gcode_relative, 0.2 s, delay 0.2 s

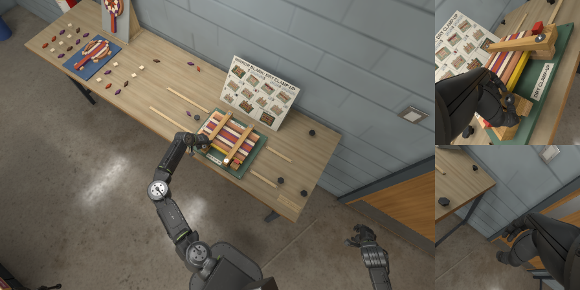R 523 -288 231, -1 0 -100, 100 0 -1, 27, tips 12 20 104, 20 59 105, 5 59 105, -8 34 56, -18 33 50. L 534 529 83, 0 0 -100, -87 50 0, 16, tips 14 -19 90, 14 -60 91, 5 -36 62, -8 -34 55, -18 -33 50. Base. Camera 137 158 1355, 32 23 -92, 57 -82 0

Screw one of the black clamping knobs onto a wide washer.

T1 G91 G1 X0.0 Y0.0 Z0.0 A0.0 B0.0 C0.0 S26.4
T2 G91 G1 X0.9 Y0.0 Z25.7 A-0.2 B0.4 C0.0 S15.8
